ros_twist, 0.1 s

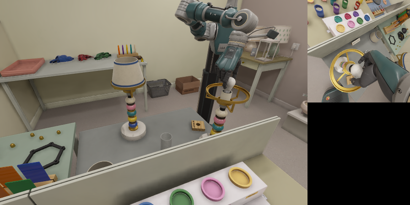R 631 -135 403, -26 25 -93, 67 -65 -36, 37, tips 15 11 124, 15 82 125, 6 43 74, -10 40 66, -22 39 60. Base. Camera 1248 -399 659, -85 -8 -52, -9 100 -1

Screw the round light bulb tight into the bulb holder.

twist: {linear: {x: 0.004, y: 0.001, z: -0.001}, angular: {x: -0.02, y: 0.02, z: 2.17}}
gripper: {position: 0.037}
thumb: {thumb_x: 0.000, thumb_y: 0.000, thumb_z: 0.000}
index: {index_x: 0.000, index_y: 0.000, index_z: 0.000}
middle: {middle_x: 0.000, middle_y: 0.000, middle_z: 0.000}
ring: {ring_x: 0.000, ring_y: 0.000, ring_z: 0.000}
little: {little_x: 0.000, little_y: 0.000, little_z: 0.000}
cmd_vel: {linear: {x: 0.000, y: 0.000}, angular: {z: 0.00}}
